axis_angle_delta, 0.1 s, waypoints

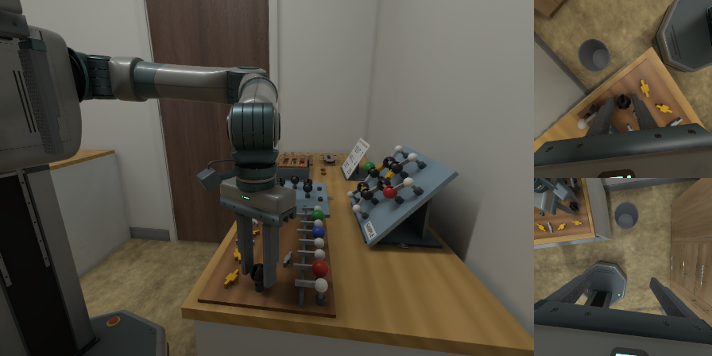R 453 -173 288, 0 0 -100, 0 -100 0, 128. L 651 67 39, 0 0 -100, -97 26 0, 42. Base. Camera 834 -285 337, -40 87 -29, 91 42 -2

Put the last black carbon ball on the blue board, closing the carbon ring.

right position: 0.0 0.0 0.0; rotation: -0.34 -0.94 0.00 0.1
left position: 0.0 0.0 -0.2; rotation: -0.18 -0.98 -0.05 0.1
base: 0.0 0.0 0.0
